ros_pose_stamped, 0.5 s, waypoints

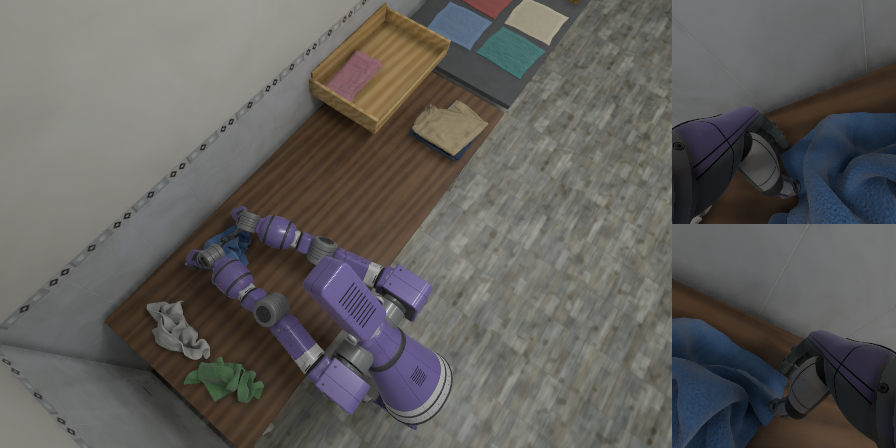R 781 -75 37, -3 0 -100, 95 -32 -3, 38, tips 15 20 124, 21 74 125, 4 73 125, -12 74 122. L 791 143 35, -4 -1 -100, -93 -36 4, 48, tips 15 -15 125, 21 -78 126, 4 -79 125, -13 -79 122. Base. Camera 83 254 1583, 23 -34 -91, -80 -60 2
right_pose: {position: {x: 0.7807, y: -0.0748, z: 0.0368}, orientation: {x: -0.811, y: -0.585, z: 0.012, w: 0.010}}
right_gripper: {position: 0.0383}
right_thumb: {thumb_x: 0.0151, thumb_y: 0.0202, thumb_z: 0.1245}
right_index: {index_x: 0.0212, index_y: 0.0737, index_z: 0.1254}
right_middle: {middle_x: 0.0040, middle_y: 0.0733, middle_z: 0.1251}
right_ring: {ring_x: -0.0124, ring_y: 0.0741, ring_z: 0.1219}
left_pose: {position: {x: 0.7905, y: 0.1426, z: 0.0350}, orientation: {x: 0.824, y: -0.566, z: -0.013, w: 0.014}}
left_gripper: {position: 0.0480}
left_thumb: {thumb_x: 0.0150, thumb_y: -0.0155, thumb_z: 0.1246}
left_index: {index_x: 0.0211, index_y: -0.0783, index_z: 0.1256}
left_middle: {middle_x: 0.0040, middle_y: -0.0786, middle_z: 0.1255}
left_ring: {ring_x: -0.0127, ring_y: -0.0789, ring_z: 0.1218}
base: {forward: 0.0000, left: 0.0000, turn_left: 0.000}

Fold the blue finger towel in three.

right_pose: {position: {x: 0.7822, y: -0.0736, z: 0.0156}, orientation: {x: -0.813, y: -0.581, z: 0.009, w: 0.013}}
right_gripper: {position: 0.0379}
right_thumb: {thumb_x: 0.0153, thumb_y: 0.0205, thumb_z: 0.1248}
right_index: {index_x: 0.0212, index_y: 0.0730, index_z: 0.1254}
right_middle: {middle_x: 0.0040, middle_y: 0.0731, middle_z: 0.1250}
right_ring: {ring_x: -0.0125, ring_y: 0.0744, ring_z: 0.1219}
left_pose: {position: {x: 0.7905, y: 0.1401, z: 0.0152}, orientation: {x: 0.824, y: -0.566, z: -0.011, w: 0.017}}
left_thumb: {thumb_x: 0.0151, thumb_y: -0.0153, thumb_z: 0.1246}
left_ring: {ring_x: -0.0127, ring_y: -0.0790, ring_z: 0.1218}
base: {forward: 0.0000, left: -0.0001, turn_left: 0.000}
